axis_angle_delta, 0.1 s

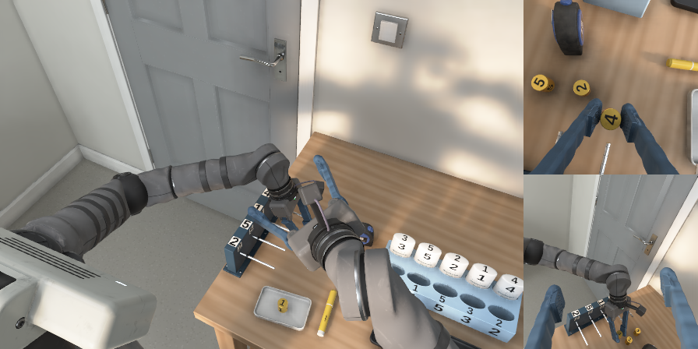R 433 38 1243, 38 87 -32, 89 -24 39, 124. L 611 132 833, 16 -39 -91, -93 -38 0, 24. Camera 70 -293 1822, 46 50 -74, 71 -70 -3

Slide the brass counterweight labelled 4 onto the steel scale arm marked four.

right position: 0.0 0.0 0.0
left position: 3.5 0.4 0.0; rotation: 0.40 -0.92 -0.01 0.5; gripper: 0.0
